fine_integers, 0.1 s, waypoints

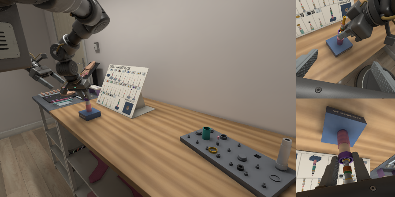R 584 -7 121, 49 -3 -87, 5 100 0, 29. L 542 130 210, 13 -72 -68, -98 -18 0, 110. Camera -221 -543 390, 93 21 -31, 20 -98 -5
58356,-658,12066,601,26233,-210,2886,54215,12987,21035,19066,-15917,8406,11000

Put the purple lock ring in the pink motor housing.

58375,-648,11647,659,26208,-74,2502,54238,12975,21127,19193,-15868,8398,11000
